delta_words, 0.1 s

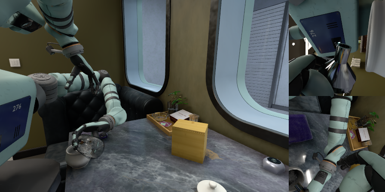R -216 83 497, -8 92 -38, 63 34 70, 81, tips 13 -10 103, 18 89 104, 3 90 105. L -186 251 404, 6 49 -87, 65 64 41, 44, tips 14 -11 104, 18 -66 105, 4 -71 105. Camera 1105, 0 21 98, 100 2 0

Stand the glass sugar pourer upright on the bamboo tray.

R right 0 L right 11 up 2 away 11 tipnear 1 ccw 5 tipleft 7 close 15t502467490i499522495m500514497
